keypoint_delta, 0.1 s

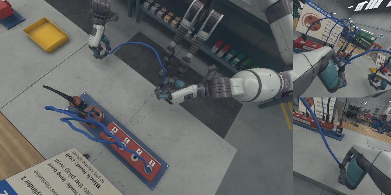R -199 682 507, 23 96 -17, -63 1 -78, 3, tips 24 41 133, 27 72 135, 9 56 78. L 104 552 257, -69 46 56, 64 1 77, 6, tips 24 -39 133, 27 -75 135, 9 -56 78. Base. Camera 719, 8 94 33, 100 -8 0

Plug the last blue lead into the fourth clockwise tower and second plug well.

R489495492528484471533483478t502512494i502489494m500501499 L486498496495500494502500504t501496499i501505498m500500500 B500500500
